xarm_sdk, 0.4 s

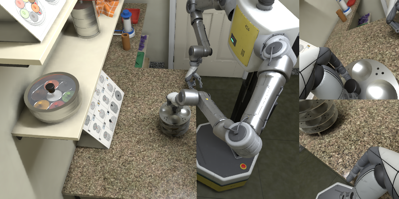R 246 -125 910, -42 55 -72, 88 5 -47, 13, tips 15 30 134, 16 72 136, 7 47 80, -11 44 71. L 462 85 1032, 1 1 -100, -32 95 1, 14, tips 15 -29 134, 16 -72 135, 7 -48 68, -11 -47 60. Base. Camera 745 900 2141, -11 -63 -77, -97 22 -4
right.set_servo_cartesian([245.7, -125.5, 910.0, -147.0, -30.5, 75.1])
right.set_gripper_position(109)
right.move_thumb(15.2, 30.0, 134.3)
right.move_index(16.0, 71.7, 135.7)
right.move_middle(7.2, 47.1, 80.0)
right.move_ring(-10.6, 43.5, 71.4)
left.set_servo_cartesian([462.1, 84.8, 1031.5, 179.6, 0.8, -161.1])
left.set_gripper_position(118)
left.move_thumb(15.1, -29.3, 133.7)
left.move_index(16.0, -71.5, 135.0)
left.move_middle(7.3, -48.1, 68.1)
left.move_ring(-10.7, -46.9, 60.0)
base.move(0.0, 0.0, 0.0)

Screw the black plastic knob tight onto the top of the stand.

right.set_servo_cartesian([246.2, -126.4, 909.9, -146.9, -30.5, 75.1])
right.set_gripper_position(107)
right.move_thumb(15.4, 29.6, 134.3)
right.move_index(15.8, 71.3, 135.6)
right.move_middle(7.1, 46.8, 79.8)
right.move_ring(-10.5, 43.5, 71.5)
left.set_servo_cartesian([463.7, 86.3, 1027.8, 179.5, 0.1, -194.9])
left.set_gripper_position(0)
left.move_thumb(16.1, -53.4, 126.6)
left.move_index(20.0, -47.7, 127.0)
left.move_middle(7.4, -47.8, 67.9)
left.move_ring(-10.6, -47.2, 60.0)
